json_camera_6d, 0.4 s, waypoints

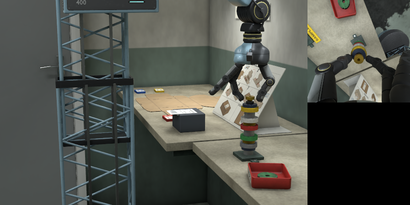R 322 -25 1549, 0 98 20, -95 -6 32, 39, tips 0 -32 176, 30 122 159, 0 30 178, -30 123 159. Base. Camera 511, -1 -98 -20
{"arm": {"position": [0.322, -0.025, 1.549], "rotation": [-0.325, 0.187, -0.927, -0.946, -0.060, 0.320], "gripper": 0.039, "thumb": [0.000, -0.032, 0.176], "index": [0.030, 0.122, 0.159], "middle": [0.000, 0.030, 0.178], "ring": [-0.030, 0.123, 0.159]}, "base": [0.000, 0.000, 0.000]}

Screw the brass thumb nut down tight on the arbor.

{"arm": {"position": [0.322, -0.024, 1.548], "rotation": [-0.326, 0.188, -0.927, -0.945, -0.060, 0.321], "gripper": 0.034, "thumb": [0.000, -0.028, 0.176], "index": [0.030, 0.125, 0.157], "middle": [0.000, 0.027, 0.178], "ring": [-0.030, 0.125, 0.157]}, "base": [0.000, 0.000, 0.000]}
